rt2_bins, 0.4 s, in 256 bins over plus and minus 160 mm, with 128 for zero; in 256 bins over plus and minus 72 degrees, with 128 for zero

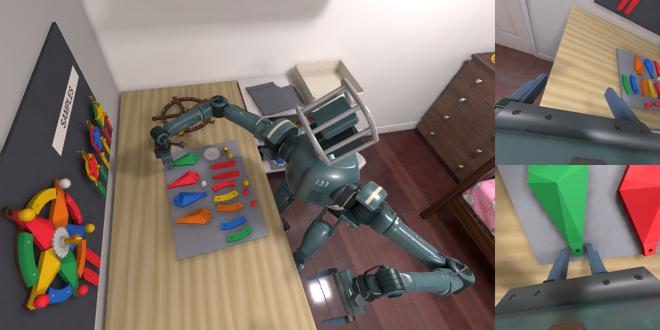R 415 -559 20, -1 0 -100, 35 94 0, 34. L 413 294 213, 63 -45 -64, -49 -86 13, 110. Base. Camera 699 227 1077, -43 -41 -81, -73 68 5

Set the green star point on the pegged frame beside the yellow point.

0 128 128 127 128 128 128 225 128 128 128 128 128 128 0 128 128 128
